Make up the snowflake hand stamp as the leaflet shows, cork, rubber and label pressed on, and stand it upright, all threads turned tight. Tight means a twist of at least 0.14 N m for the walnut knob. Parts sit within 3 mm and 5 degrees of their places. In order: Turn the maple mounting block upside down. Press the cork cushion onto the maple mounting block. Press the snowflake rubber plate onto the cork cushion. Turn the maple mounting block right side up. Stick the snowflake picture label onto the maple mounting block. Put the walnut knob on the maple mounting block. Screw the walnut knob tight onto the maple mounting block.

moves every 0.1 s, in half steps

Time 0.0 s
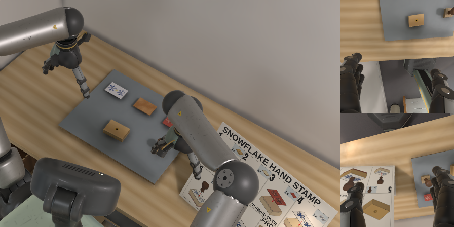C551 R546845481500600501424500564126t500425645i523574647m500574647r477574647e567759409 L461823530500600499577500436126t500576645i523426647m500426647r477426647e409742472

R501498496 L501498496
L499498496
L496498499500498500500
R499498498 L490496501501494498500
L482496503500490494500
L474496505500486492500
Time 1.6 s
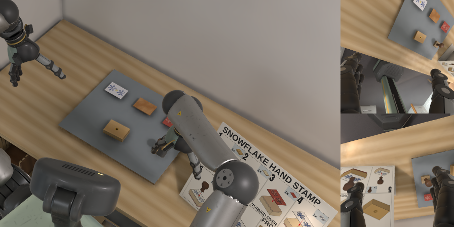C551 R546845481500600501424500564126t500425645i523574647m500574647r477574647e567759409 L436830537535594496593465491126t500576645i523426647m500426647r477426647e379761468

L477552500481468476500e452572506
L489558499476470476500
L503564497474470474500
L517566495472472477500
L531568493469476478500e486588529
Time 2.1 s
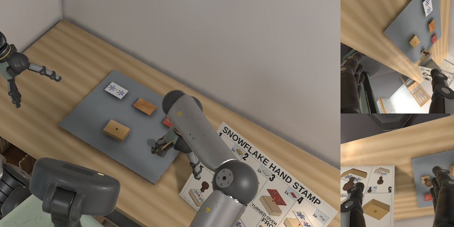C551 R546845481500600500424500564126t500425645i523574647m500574647r477574647e567759409 L435846537557581489580447527126t500576645i523426647m500426647r477426647e368782471

L548568492467482478500e497590538
L564566490467486480500e506590542
L577558486468488484500e516580541
L589550483467492487500e528574548
L598546480468496490500e541568555
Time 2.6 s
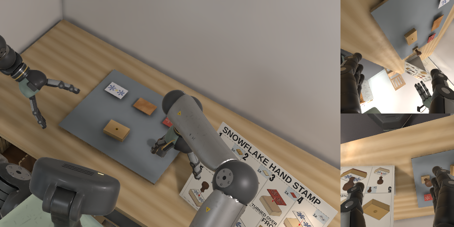C551 R546845481500600500424500564126t500425645i523574647m500574647r477574647e567759409 L453863534572564475566447554126t500576645i523426647m500426647r477426647e371804481

L604538478469500494500e551558556
L607528475472502498500e556550557
L607520473475504501500e562534555
L606512471478506504500e568520555
L602502471481508507500e575508549
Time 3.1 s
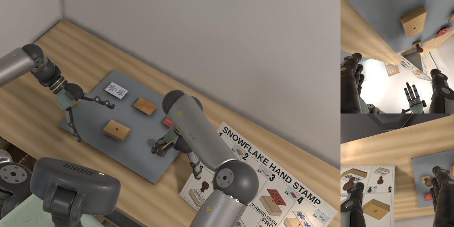C551 R546845481500600500424500564126t500425645i523574647m500574647r477574647e567759409 L482871528572555457567462564126t500576645i523426647m500426647r477426647e386815496

L597500470482508511500e579500550
L590496472487508514500e579488544
L582492474492506517500e575480537
L572488475495506518500e573470531
L562484478497506520500e574466526
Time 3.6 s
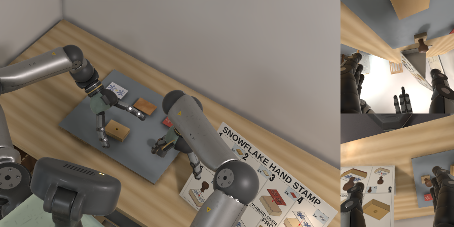C551 R546845481500600500424500564126t500425645i523574647m500574647r477574647e567759409 L506870521560558446576480562126t500576645i523426647m500426647r477426647e406811507

L554482484502504520500e569460522
L547484489504502520500e565456515
L540482493506500519500e557452511
L534482496506500519500e555452509
L527482499507498519500e551458504
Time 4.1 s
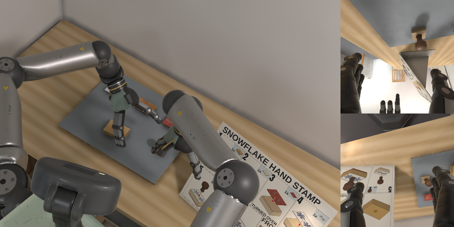C551 R546845481500600500424500564126t500425645i523574647m500574647r477574647e567759409 L517867519549568446579491560126t500576645i523426647m500426647r477426647e422799510

L521480502509498516500e544458500
L516480504508498514500e539458497
L512482505508496512500e536466496
L509484504507496510500e530468496
L507486504507498509500e526472495
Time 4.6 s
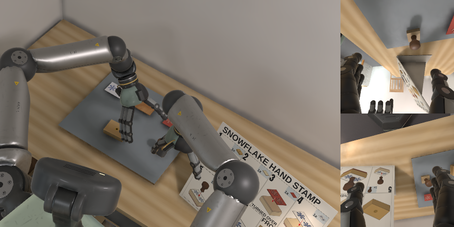C551 R546845481500600500424500564126t500425645i523574647m500574647r477574647e567759409 L521862521539579452578499562126t500576645i523426647m500426647r477426647e430789510

L505488503506498507500
L504490501504498505500
L502494499503498503500
hold
hold
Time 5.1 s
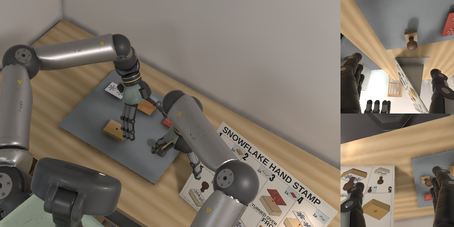C551 R546845481500600500424500564126t500425645i523574647m500574647r477574647e566759409 L522861522537582456577500563126t500576645i523426647m500426647r477426647e432786509

hold
hold
L501496496
L500496494
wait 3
B501501503
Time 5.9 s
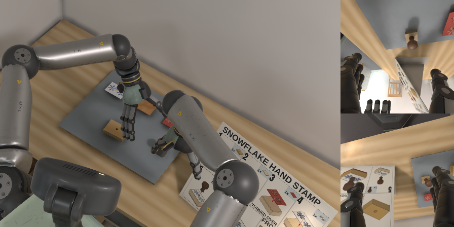C551 R546845481500600500424500564126t500425645i523574647m500574647r477574647e567759409 L522861522537582456577500563126t500576645i523426647m500426647r477426647e432786509

B505507513
B512516529
B518525544
B522533557
B525538565
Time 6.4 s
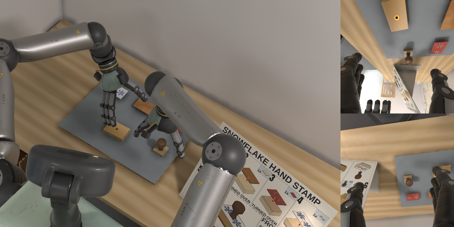C551 R530845501500600501416499554126t500425645i523574647m500574647r477574647e558760432 L501861538541582461569500573126t500576645i523426647m500426647r477426647e413786515

B526539568
B524537565
B522534561
B518527549
B513519534
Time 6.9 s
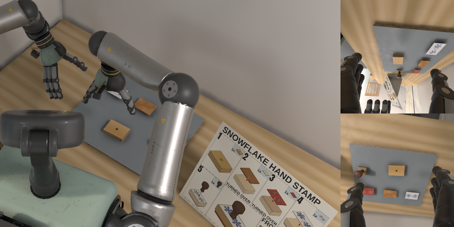C551 R490845533500600500406500534126t500425645i523574647m500574647r477574647e535759472 L453861563550582471550500586126t500576645i523426647m500426647r477426647e374786518

B507509517
hold
hold
hold
hold
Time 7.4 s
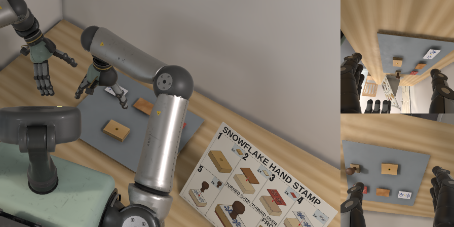C551 R486844535500600501405499531126t500425645i523574647m500574647r477574647e532759476 L449860564550582473548500588126t500576645i523426647m500426647r477426647e369786518

hold
hold
hold
hold
hold
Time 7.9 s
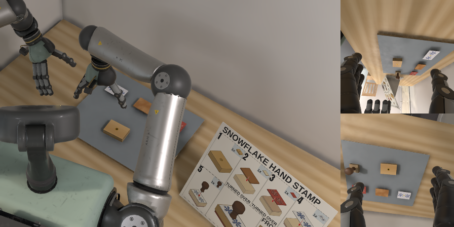C551 R485845536500600500405500531126t500425645i523574647m500574647r477574647e531759476 L448861564551582473548500588126t500576645i523426647m500426647r477426647e369786518

R508512501500502500500 L511502495t500499500i500501500m500501500r500501500
R518530504500506500500t500504500i500496500m500496500r500496500 L521508492t500496500i500504500m500504500r500504500
R533552510500512500500t500507500i500493500m500493500r500493500 L535516488t500492500i500508500m500508500r500508500
R543570515500516500500t500510500i500490500m500490500r500490500 L546518485t500490500i500509500m500509500r500509500
R547582515500516500500t500510500i500490500m500490500r500490500 L540516486500502500500t500490500i500510500m500510500r500510500
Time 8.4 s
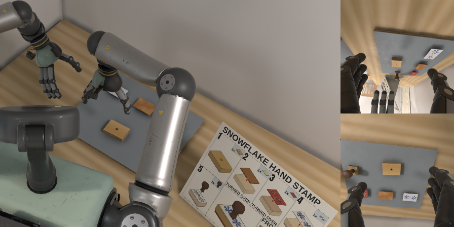C551 R492856538500600500408500539117t500432645i523566647m500566647r477566647e536766480 L455864562550582472548500588116t500568645i523434647m500434647r477434647e372788520

R543582515500514500500t500509500i500490500m500490500r500490500 L527510491t500491500i500510500m500510500r500510500
R533580510500512500500t500507499i500496499m500496499r500496499e516548520 L513504493t500493500i500511500m500511500r500511500
R520572504502508500500t500505499i500496499m500496499r500496499e510542517 Lt500494500i500511500m500511500r500511500
R510566499t500500501i500498500m500498500r500498500e506540515 Lt500494500i500511500m500511500r500511500
R502558498t500496500i500499500m500499500r500499500e501536514 Lt500493500i500511500m500511500r500511500
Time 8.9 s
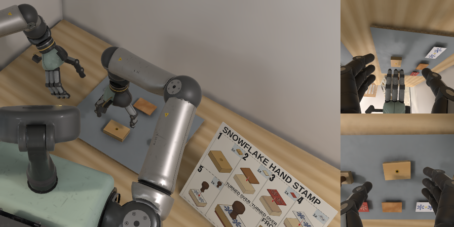C551 R499877541500600500412500547098t500441645i523556646m500556646r477556646e540778484 L458866561550582472549500587089t500557646i523451647m500451647r477451647e373789521

R502542498t500500499 Lt500492499i500504500m500504500r500504500
R500524498t500502499i500499500m500499500r500499500 Lt500491499i500504500m500504500r500504500
R500510496t500511501i500495501m500495501r500495501 Lt500490500
Rt500502500i500500501m500500501r500500501 Lt500497500i500504500m500504500r500504500
Ri500501500m500501500r500501500 Lt500501500i500501500m500501500r500501500
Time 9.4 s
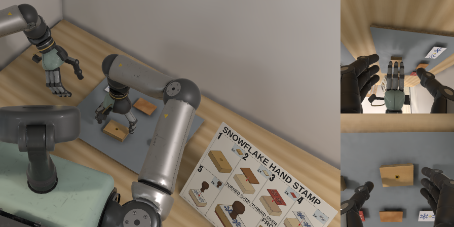C551 R499884541500600500412500547092t500445646i523554647m500554647r477554647e541782486 L458865561550582472549500587071t500547645i523458647m500458647r477458647e373789521

Lt500499500
Lt500499500i500501500m500501500r500501500
Lt500491499i500505499m500505499r500505499
Lt500499500i500499500m500499500r500499500
R502498496 Lt500499500i500499500m500499500r500499500
Li500497500m500497500r500497500
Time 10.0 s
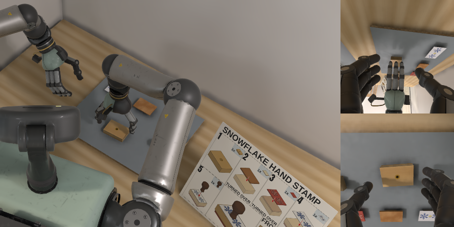C551 R499884541500600500412500547096t500442645i523556647m500556647r477556647e541782486 L458865561550582472549500587067t500544645i523459647m500459647r477459647e373789521

Li500499500m500499500r500499500
hold
Lt500499500
R500502496t500503500i500497500m500497500r500497500
R500512496t500505500i500498500m500498500r500498500
R502524498t500501500i500499500m500499500r500499500
R502536498t500501500i500499500m500499500r500499500
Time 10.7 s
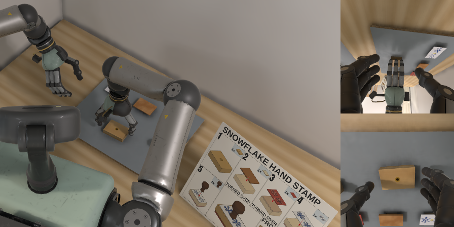C551 R499887541500600500412500547091t500445645i523554647m500554647r477554647e541783486 L458865561550582472549500587068t500544645i523458647m500458647r477458647e373789521

R502536498t500506500i500497500m500497500r500497500
R502526496t500502500
R502514498t500504500i500495500m500495500r500495500
Rt500506500i500492500m500492500r500492500
Rt500509500i500490500m500490500r500490500
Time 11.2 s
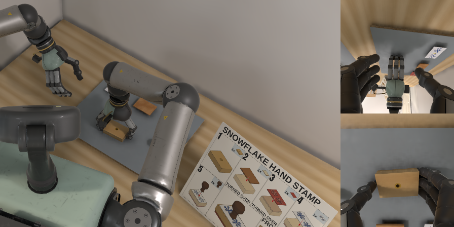C551 R499893541501600500412500547079t500451645i523547647m500547647r477547647e541788488 L458865561550582472549500587068t500544645i523458647m500458647r477458647e373789521

Rt500509500i500495500m500495500r500495500
Ri500495500m500495500r500495500
R500492496t500499500i500498500m500498500r500498500
R500482496500500502500t500506500i500494500m500494500r500494500
R498468500503500508500t500514499i500492499m500492499r500492499
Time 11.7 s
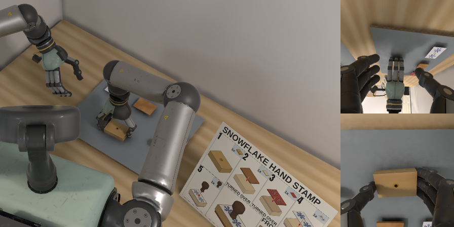C551 R499890541499600500412499547072t500452645i523543647m500542647r477542647e541787487 L458865561551582472549500587068t500544645i523458647m500458647r477458647e373789521

R496452504510500517500t500515499
R491442507517502528500t500518498i500490499m500490499r500490499e572482467 L502496498498500496500
R485438510524504541500e597496454 L504492498493500487500
R480436514529504551500e613516443 L508488501485502474500
R478438516532502556500 L512484505474504459500
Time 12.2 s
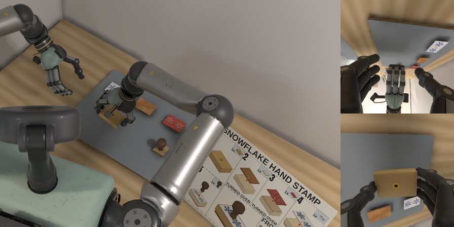C551 R494875545466592521420460544071t500453645i523542646m500542646r477542646e562785477 L459863562561571465550500587068t500544645i523458647m500458647r477458647e372792521

R478438520532502558500 L513480507469504448500
R476438520532504558500 L513480507466502444500
R476440518532504558500 L515478506466502442500
R476440516534504558500e558578450 L515476506466504440500
R478442518534504558500e540578460 L515478506464504440500
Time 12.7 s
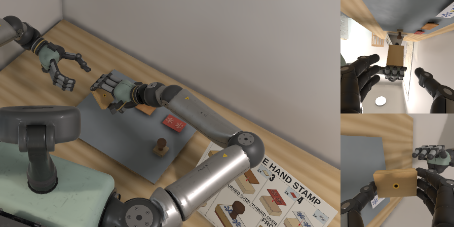C551 R488860550431558543450419529071t500453645i523542646m500542646r477542646e585801461 L463857564582525449552501585068t500544645i523458647m500458647r477458647e372812524

R478444518531504553500 L516480504466504442500
R480454514525502547500 L514484501471502451500
R485468508519502532500 L510488501479500466500
R492482503512502519500 L506492499488500479500
R496490500507500509500 L502494496495500489500
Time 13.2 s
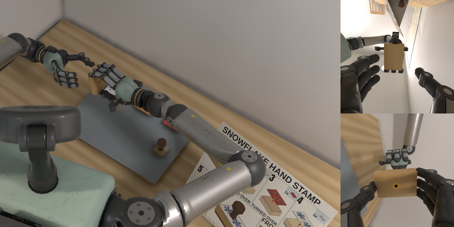C551 R483848554418521553482402512071t500453645i523542646m500542646r477542646e589816457 L466853565582481447554500584068t500544645i523458647m500458647r477458647e380831524

hold
hold
hold
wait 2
R498500498
hold
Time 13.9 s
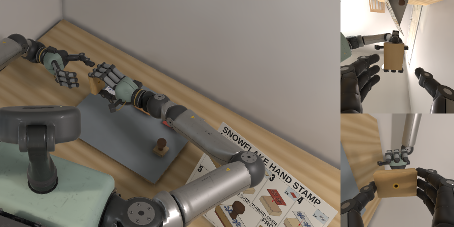C551 R483848554418520553483402511071t500453645i523542646m500542646r477542646e589817457 L466853565582480447554500584068t500544645i523458647m500458647r477458647e380832524

hold
hold
L507496489500500502500
L516494482
L527492471500500502500
L538492464500502504500
